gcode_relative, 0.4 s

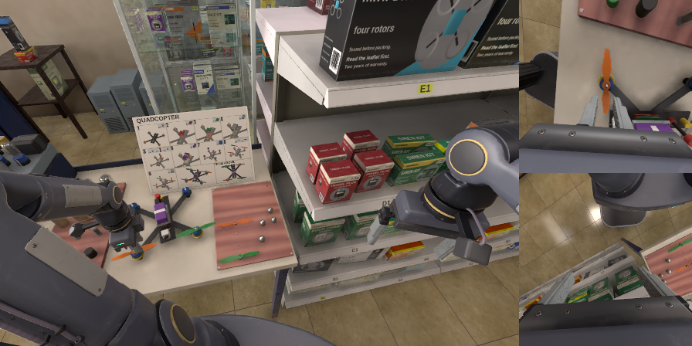R 306 -204 305, 0 0 -100, 0 100 0, 110. L 276 442 74, 1 0 -100, 84 54 1, 26. Base. Camera 49 19 701, 68 16 -72, 23 -97 0

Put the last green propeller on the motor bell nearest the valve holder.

T1 G91 G1 X0.2 Y-0.3 Z-0.1
T2 G91 G1 X49.1 Y-84.9 Z4.0 A0.2 B0.1 C-1.5 S27.7
